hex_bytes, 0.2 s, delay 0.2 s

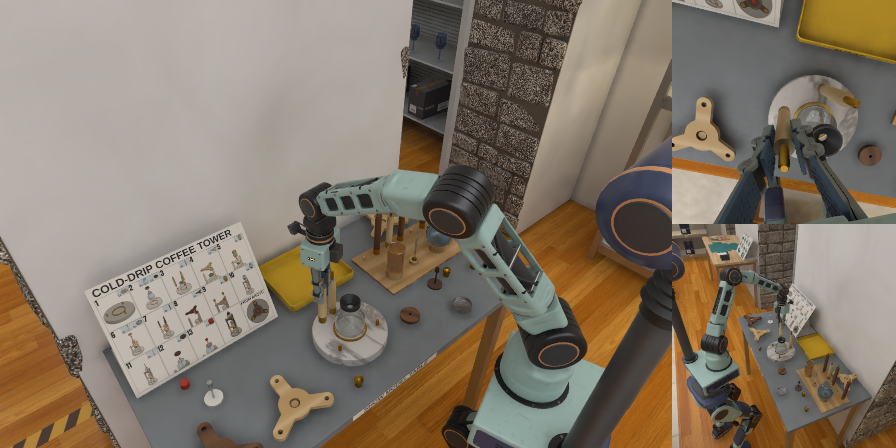R -41 882 839, -1 100 0, 40 0 92, 21. Base. Camera 1846, 0 62 78, 100 1 0

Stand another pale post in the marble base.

7277C480580080182BEB9800800800
